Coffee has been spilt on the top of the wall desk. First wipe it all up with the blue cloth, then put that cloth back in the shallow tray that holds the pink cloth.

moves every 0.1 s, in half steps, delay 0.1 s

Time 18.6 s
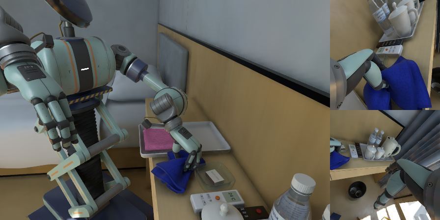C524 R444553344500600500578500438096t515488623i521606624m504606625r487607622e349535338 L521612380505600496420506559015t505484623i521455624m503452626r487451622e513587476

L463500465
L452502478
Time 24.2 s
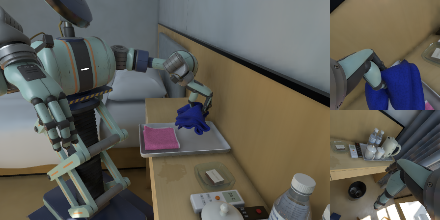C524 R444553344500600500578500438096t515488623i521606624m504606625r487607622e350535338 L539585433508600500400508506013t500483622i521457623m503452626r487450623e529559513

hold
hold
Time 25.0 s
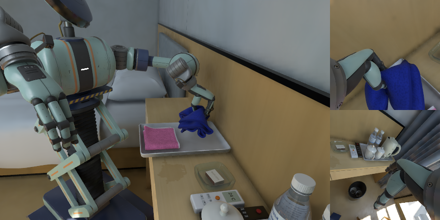C524 R444553344500600500578500438096t515488623i521606624m504606625r487607622e350535338 L544593437507600500400507496013t500483622i520458623m503452626r487450623e529556518

L514568515
L506564508
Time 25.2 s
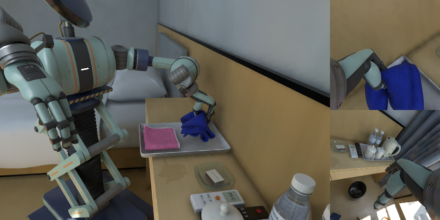C524 R444553343500600500578500438096t515488623i521606624m504606625r487607622e350535338 L546601439507600501400507494013t499483622i520458623m503452626r487450623e528559520

L501550504
L497534501
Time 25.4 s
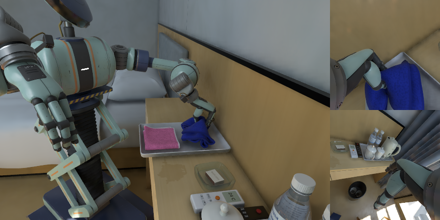C524 R445553344500600500578500438096t515488623i521606624m504606625r487607622e350535338 L546607440507600501400507494013t499483622i520458623m503452626r487450623e528562521

L497522501
L497510501
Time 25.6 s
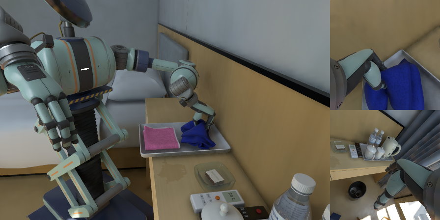C524 R444553343500600500578500438096t515488623i521606624m504606625r487607622e350535338 L546609440507600501400507494013t499483622i520458623m503452626r487450623e527563521

hold
hold
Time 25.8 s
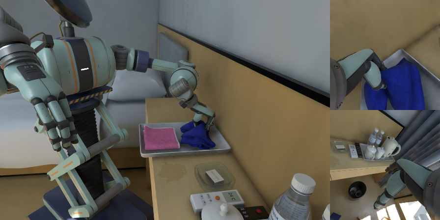C524 R444553344500600500578500438096t515488623i521606624m504606625r487607622e350535338 L546610440507600501400507494013t499483622i520458623m503452626r487450623e527563521

hold
L497502501t518456488i498513493m501508495r501503498
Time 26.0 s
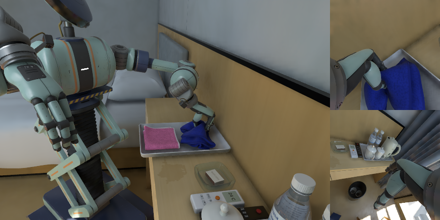C524 R444553344500600500578500438096t515488623i521606624m504606625r487607622e350535338 L546610440507600501400507494013t499483622i520458623m503452626r487450623e527563521

L496506501t515482502i501483505m500482503r499479504
L494506500t515514504i502455506m500457503r499454502
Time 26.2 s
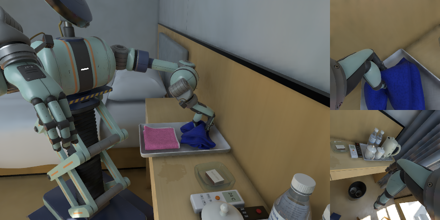C524 R444553344500600500578500438096t515488623i521606624m504606625r487607622e350535338 L546610440507600501400507494014t499483622i521457623m502451626r487448623e527563521

L493506502t515527501i501446501m501449499r501454499
L494506500t512535497i498455495m503459495r502467495
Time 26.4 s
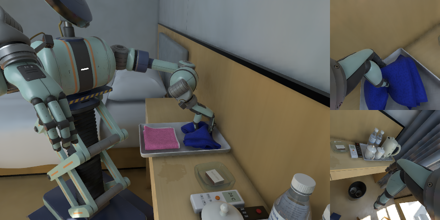C524 R444553344500600500578500438096t515488623i521606624m504606625r487607622e350535338 L545611440507600501400507493063t512493626i522417629m503412629r486409626e527564521

L494506500t507529493i498474494m502479495r502485496
L496502501t504517494i499491497m501494498r500493498
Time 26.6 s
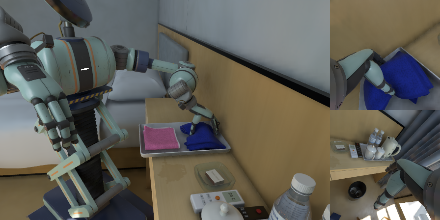C524 R445553344500600500578500438096t515488623i521606624m504606625r487607622e350535338 L545612439507600501400507493096t516510624i521397625m504395626r488397623e527564521

L494502500t499501500i501500500
Lt497494502i501501500
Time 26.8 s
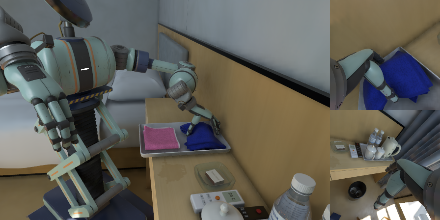C524 R444553343500600500578500438096t515488623i521606624m504606625r487607622e350535338 L545612439507600501400507493096t519520620i521394624m504392625r488393622e527565521

L494500500t497493503i500499500
L493498502m500501500
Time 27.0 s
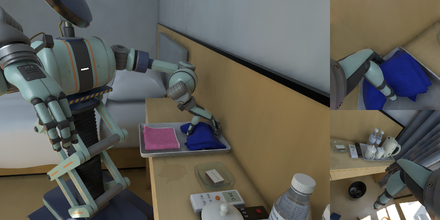C524 R444553343500600500578500438096t515488623i521606624m504606625r487607622e350535338 L544612439507600501400507493096t516514622i521397625m504393625r487393622e527565520

L493498502
hold
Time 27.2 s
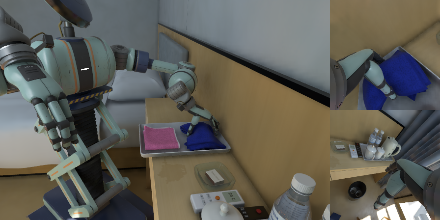C524 R445553343500600500578500438096t515488623i521606624m504606625r487607622e350535338 L544612439507600501400507493096t515513623i521395624m504393625r487393622e527565520

L494498500
L494498500
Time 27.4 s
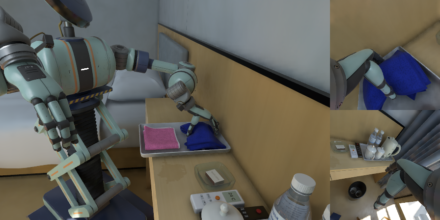C524 R444553344500600500578500438096t515488623i521606624m504606625r487607622e350535338 L543612439507600501400507493096t515513623i521394624m504394625r487393622e527565520

L494498500
L493498502
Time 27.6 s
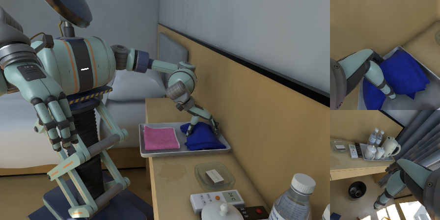C524 R444553343500600500578500438096t515488623i521606624m504606625r487607622e350535338 L543612439507600501400507493096t515513623i521394624m504394625r487393622e527565520

L493498502
hold
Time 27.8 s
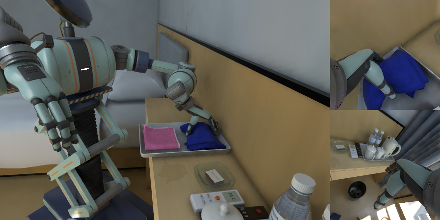C524 R444553343500600500578500438096t515488623i521606624m504606625r487607622e350535338 L543612439507600501400507493096t515513623i521394624m504394625r487393622e527565520

L494498500
L494490500
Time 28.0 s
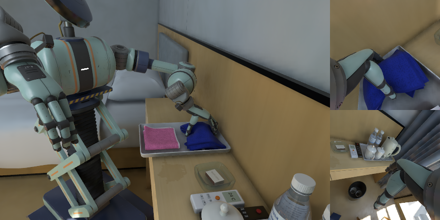C524 R444553344500600500578500438096t515488623i521606624m504606625r487607622e350535338 L542612439507600501400507493096t515513623i521394624m504394625r487393622e527565520

L496480501e504488489
L495464503
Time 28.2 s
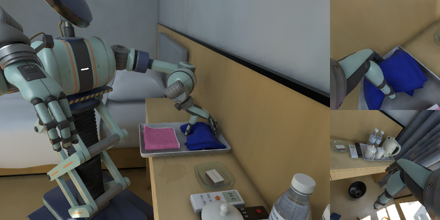C524 R445553343500600500578500438096t515488623i521606624m504606625r487607622e350535338 L542611439507600501400507493096t515513623i521394624m504394625r487393622e527565520

L495452503
L491440501
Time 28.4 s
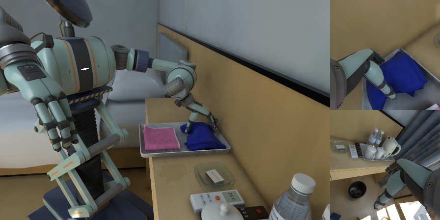C524 R445553343500600500578500438096t515488623i521606624m504606625r487607622e350535338 L542607439507600501400507493096t515513623i521394624m504394625r487393622e528563520

L490430499500502500500e506472483
L483422494500504500500e508448482
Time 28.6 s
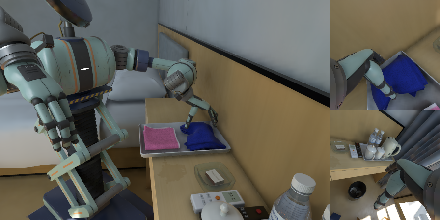C524 R445553344500600500578500438096t515488623i521606624m504606625r487607622e350535338 L541600439507600500400507493096t515513623i521394624m504394625r487393622e528560519

L475418492500506500500e508422477
L464420488500510500500e503418478
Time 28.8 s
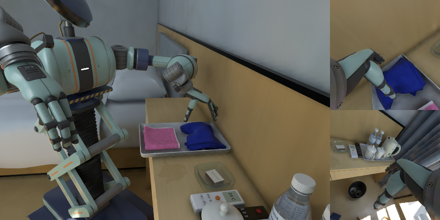C524 R445553344500600500578500438096t515488623i521606624m504606625r487607622e349535338 L539592438507600500400507495096t515513623i521394624m504394625r487393622e529555518

L459428484500516500500e500426481
L461440483500516500500e497438478
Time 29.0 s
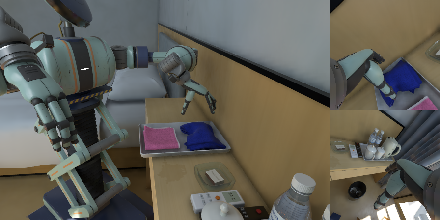C524 R444553343500600500578500438096t515488623i521606624m504606625r487607622e349534338 L534582436507600499400507501096t515513623i521394624m504394625r487393622e529541516

L465454484500514500500e496448482
L470464488500512500500e495460484
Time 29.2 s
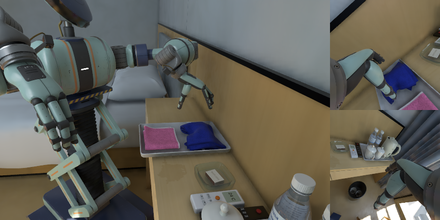C524 R444553344500600500578500438096t515488623i521606624m504606625r487607622e349535338 L532578434507600499400507505096t515513623i521394624m504394625r487393622e529538516

L476474490499508502500e494464485
L485486495499504502500
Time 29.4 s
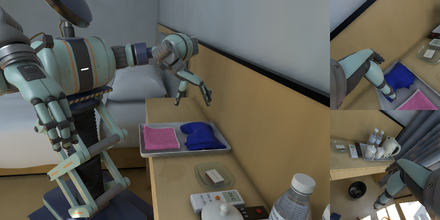C524 R444553343500600500578500438096t515488623i521606624m504606625r487607622e350535338 L529575433507600499401507509096t515513623i521394624m504394625r487393622e528533515

L494494500500502500500
hold
